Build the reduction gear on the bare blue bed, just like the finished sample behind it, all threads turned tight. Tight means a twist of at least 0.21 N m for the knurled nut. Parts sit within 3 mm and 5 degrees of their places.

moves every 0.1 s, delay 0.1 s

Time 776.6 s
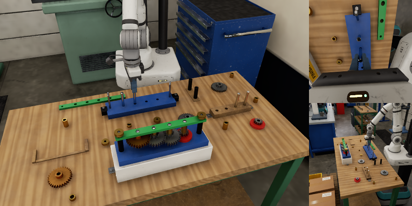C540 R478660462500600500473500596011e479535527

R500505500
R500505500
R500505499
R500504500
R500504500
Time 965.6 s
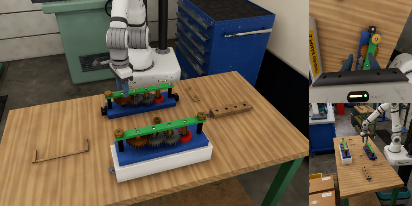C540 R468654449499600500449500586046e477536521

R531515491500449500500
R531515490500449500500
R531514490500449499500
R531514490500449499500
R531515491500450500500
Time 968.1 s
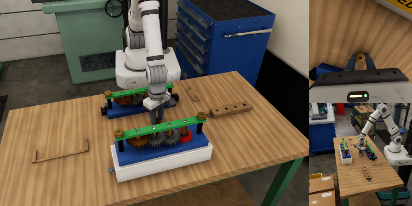C540 R502683438500600500426500433029e491549491

hold
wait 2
R500490500
R501478502
R503466508500498500500
R506461515500492500500
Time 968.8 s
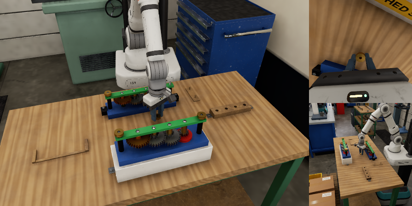C540 R503679438500600500426500433029e490547495

R508468519500474500500
R509479520500457500500
R509485520500449500500
R509485520500447500500
R509486521500447500500
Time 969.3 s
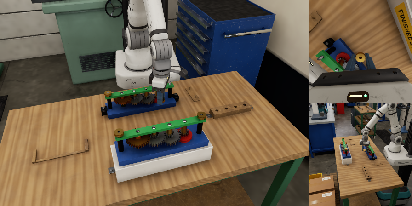C540 R507664448500600499473499404029e489539512

R509488521501447500500
R509488520501447500500
R509488520500447500500
R508488520500447500500
R509488520500447500500
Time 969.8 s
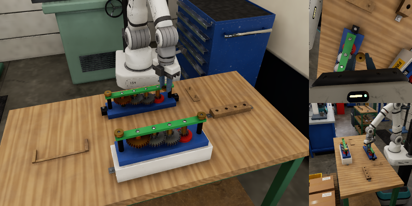C540 R512656460500600499574500433029e487536524

R509488521500448500500
R509489521500451500500
R508494520501465500500
R507499518501481500500
R505504511
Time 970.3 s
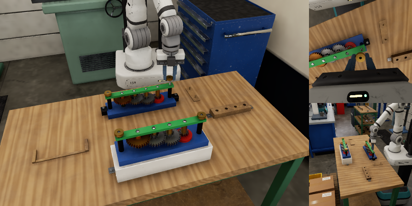C540 R517651471500600500600500507029e484534535

R502508504500498500500
R500508499
R500505499
R500502500
hold
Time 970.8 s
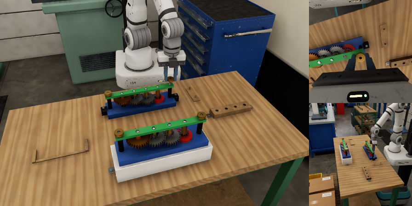C540 R518655473500600500599500511029e485534534

R500500500
hold
hold
R500502500
R500504500
R500505500
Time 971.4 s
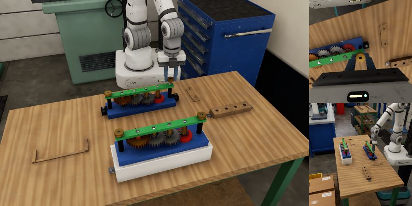C540 R518655473500600500599500511029e485534534

R500505500
R500505500
R500505500
hold
R500500500
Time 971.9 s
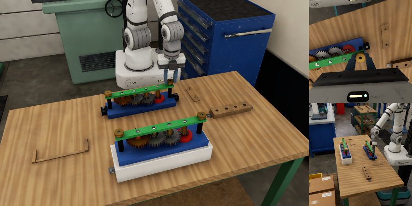C540 R518658473499600500599501511029e486534532

hold
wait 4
R500500499500504499500
R500500499500524499500
R500500499500545500500
R500500499500554500500
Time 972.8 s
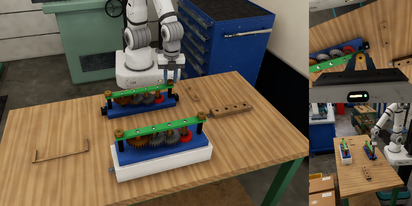C540 R518658473500600500600500496029e486534532

R500500499499556500500
R500500499499557500500
R500500499500557500500
R500500499500556500500
R500500499499556500500
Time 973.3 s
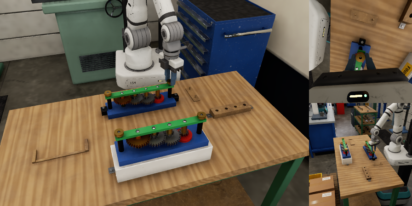C540 R518658473500600500547500412029e486534532

R500500499499557500500
R500500499500557500500
R500500499499556500500
R500500499499556500500
R500500499500556500500
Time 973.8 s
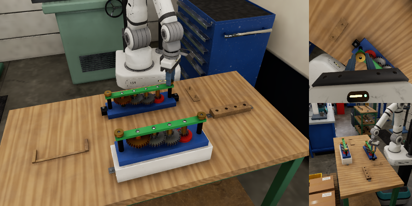C540 R518658473500600500455500411029e486534532

R500500499500554500500
R500500499499541500500
R500500499499527500500
R500500499500520500500
R500500499500519500500
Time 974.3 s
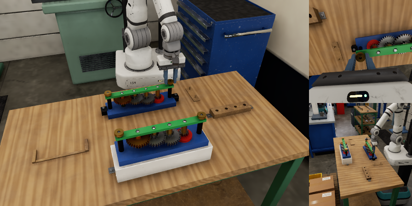C540 R518658473500600500401500483029e486534532

R500500499500518500500
R500500499499521500500
R500500499499534500500
R500500499500548500500
R500500499500555500500
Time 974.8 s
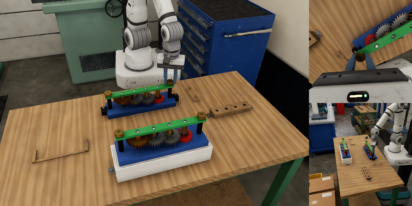C540 R518658473500600500404500528029e486534532

R500500499500556500500
R500500499500556500500
R500500499500556500500
R500500499500556500500
R500500499500557500500
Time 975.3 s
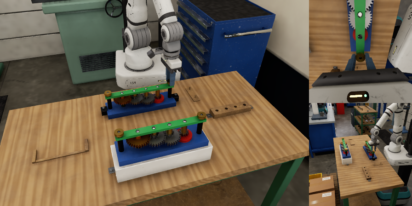C540 R518658473500600500475500597029e486534532

R500500499500557500500
R500500499500552500510
R500500499500533500507
hold
hold
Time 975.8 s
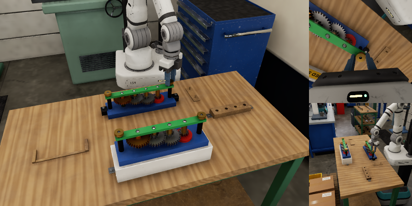C540 R518658473500600500562500579036e486534532

R500500501500496500500
R500500501500476500500
R500500500500455500500
R500500500500446500500
R500500500500444500500
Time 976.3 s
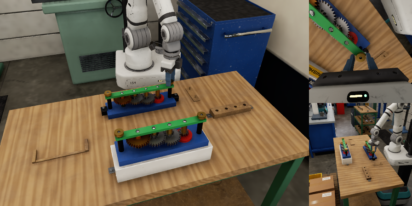C540 R518658473500600500533500594036e486534532

R500500500500443500500
R500500500500443500500
R500500500500444500500
R500499500500444500500
R500499500500443500500
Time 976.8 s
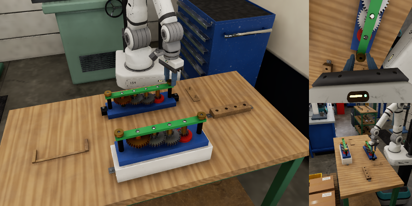C540 R518658473500600500434500575036e486534532

R500500500500443500500
R500500500500444500500
R500500500500444500500
R500500500500444500500
R500500500500444500500
